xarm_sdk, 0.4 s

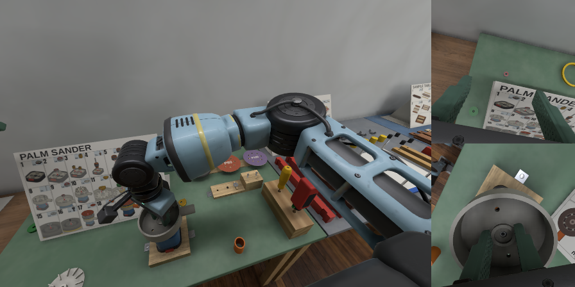R 418 62 151, 0 -1 -100, 70 72 -1, 29. L 653 464 369, 56 0 -83, 0 -100 0, 78. Base. Head -16 36. Camera 168 -24 566, 77 -22 -59, -28 -96 0
right.set_servo_cartesian([417.6, 62.0, 151.1, -179.6, 0.5, 135.7])
right.set_gripper_position(220)
left.set_servo_cartesian([653.0, 463.8, 369.3, -179.8, -34.2, 0.0])
left.set_gripper_position(600)
base.move(0.0, 0.0, 0.0)
head.move(-16.0, 36.5)

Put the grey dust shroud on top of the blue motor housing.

right.set_servo_cartesian([417.8, 62.0, 140.8, -179.6, 0.5, 135.7])
right.set_gripper_position(126)
base.move(0.0, 0.1, 0.0)
